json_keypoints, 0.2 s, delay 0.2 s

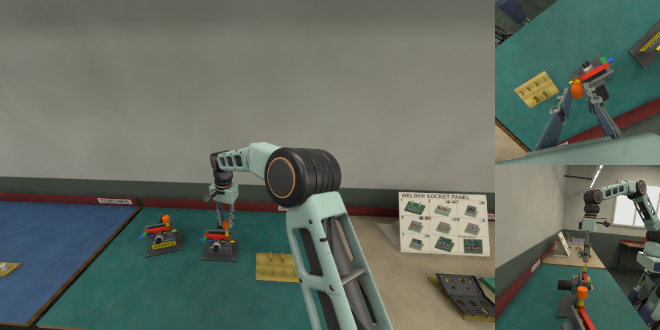R 503 343 250, 0 1 -100, 13 99 1, 28. Base. Camera 10 153 770, 88 18 -44, 20 -98 0
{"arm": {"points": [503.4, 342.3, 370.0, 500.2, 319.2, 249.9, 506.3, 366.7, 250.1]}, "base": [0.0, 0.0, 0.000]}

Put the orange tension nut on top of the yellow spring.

{"arm": {"points": [503.6, 342.5, 361.4, 501.2, 324.9, 241.3, 505.9, 361.3, 241.5]}, "base": [0.0, 0.3, 0.001]}
